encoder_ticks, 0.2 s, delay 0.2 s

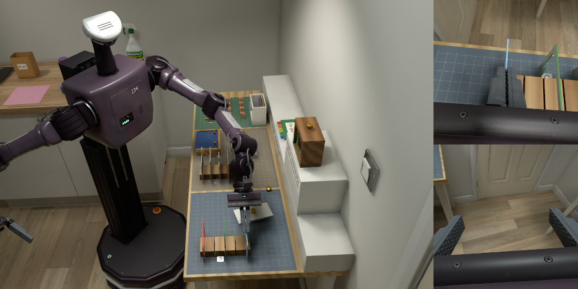R joints 117 138 -82 100 -74 29 -145, 289 -620 1079, 87 15 -46, 30 -92 25, 110. L joints 68 8 -64 53 -46 -11 -122, 703 -99 903, 44 -60 -67, -81 -59 0, 1. Torso joints 687. Base. Camera 1110 -780 1879, -47 63 -61, 82 56 -5
3380,3615,1120,3187,1202,2381,398,110,2818,2139,1319,2647,1525,1920,662,1,687,0,0,2048

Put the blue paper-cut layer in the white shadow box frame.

3380,3615,1120,3187,1202,2382,397,110,2830,2145,1326,2663,1507,1913,678,0,687,0,0,2048
